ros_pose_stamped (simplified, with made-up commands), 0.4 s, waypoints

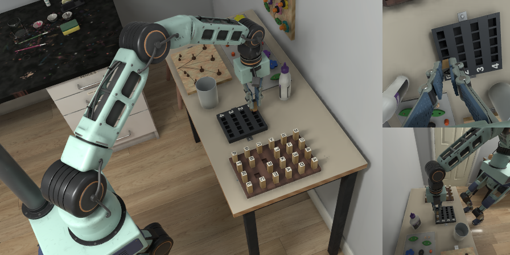R 635 153 85, -1 -1 -100, -97 23 1, 13. Base. Camera 94 -621 1126, 23 60 -76, 83 -54 -17
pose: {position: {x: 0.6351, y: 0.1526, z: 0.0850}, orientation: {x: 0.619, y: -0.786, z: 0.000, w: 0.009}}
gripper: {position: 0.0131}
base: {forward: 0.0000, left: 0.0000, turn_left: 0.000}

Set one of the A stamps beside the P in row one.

pose: {position: {x: 0.6373, y: 0.1562, z: 0.0706}, orientation: {x: 0.607, y: -0.795, z: 0.002, w: 0.007}}
gripper: {position: 0.0074}
base: {forward: -0.0001, left: 0.0000, turn_left: 0.000}
